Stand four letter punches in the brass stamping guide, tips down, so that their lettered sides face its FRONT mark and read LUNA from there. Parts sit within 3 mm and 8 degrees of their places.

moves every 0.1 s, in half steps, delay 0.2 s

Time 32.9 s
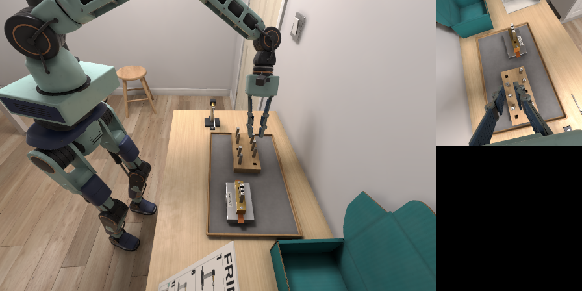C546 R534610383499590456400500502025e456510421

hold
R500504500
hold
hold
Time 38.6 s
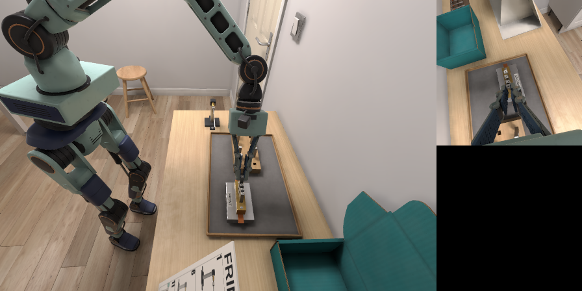C546 R518614339499589455400500502009e454502402

R500512500
R500510500
R500510500
R500510500
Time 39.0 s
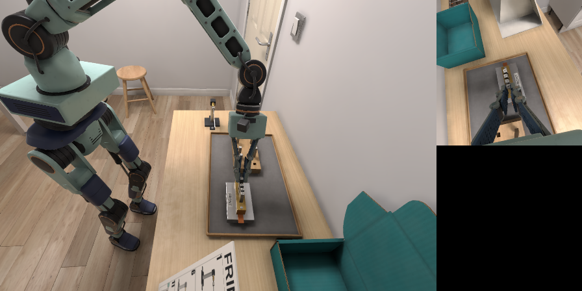C546 R518617339499589455400500502009e455503402

R500512500
R500510500
hold
hold
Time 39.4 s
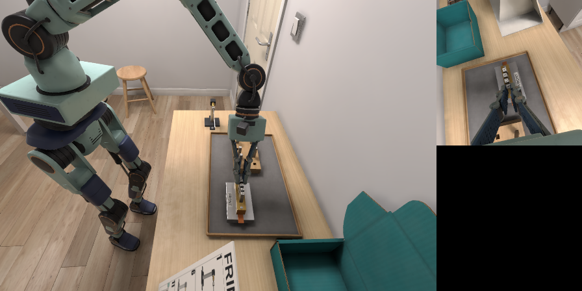C546 R518619339500589455400500502009e456505402

R498502500502500500532
hold
hold
hold
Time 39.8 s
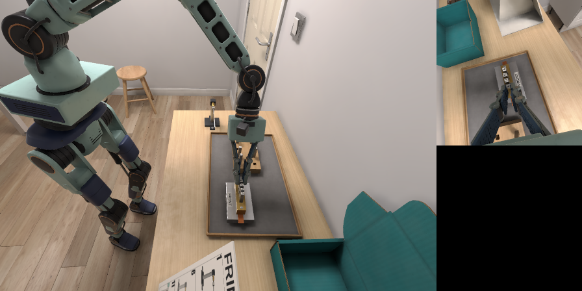C546 R518619339500589455400500502012e456505402

hold
hold
R500494500
R502482500
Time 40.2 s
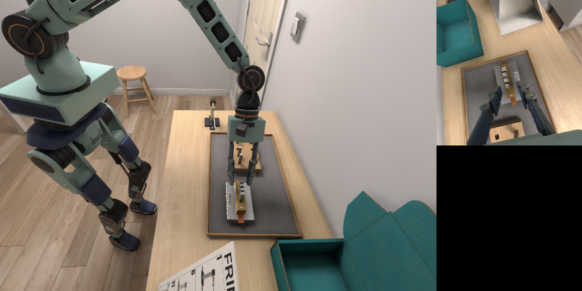C546 R518620339500590455400500502041e456504401

R500462500
R496440503
R485428507
R472424511
